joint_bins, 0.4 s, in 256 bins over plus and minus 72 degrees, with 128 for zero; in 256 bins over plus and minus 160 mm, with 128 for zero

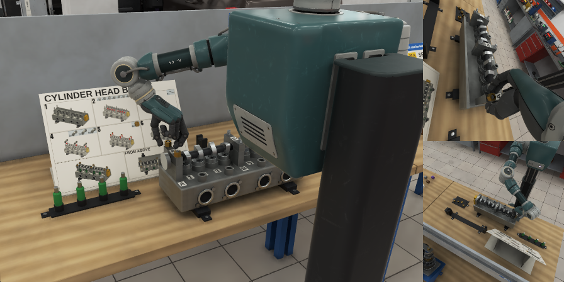R joints 82 -3 -102 60 -86 112 9, 506 52 174, 0 1 -100, -56 -83 -1, 28, tips 14 25 124, 25 67 125, 6 69 124, -10 40 66, -21 39 60. Torso joints 848. Base. Camera -427 441 640, 79 -45 -42, -48 -88 3

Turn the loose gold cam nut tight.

138 136 115 168 98 112 77 78 128 128 128 127 128 128 129 128 129 128 128 128 128 128 128 128 128 128 128
